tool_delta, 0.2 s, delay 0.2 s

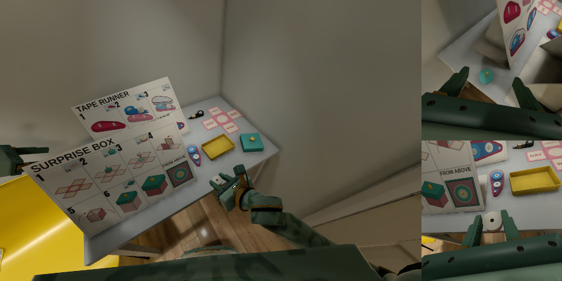R 24 488 221, -52 57 63, 77 -1 64, 35. L -568 423 281, 38 70 61, 84 1 -54, 84. Base. Camera 597, 0 77 64, 100 0 0

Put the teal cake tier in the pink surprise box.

R500500500500500500498 L445496552500496500500 B500500500
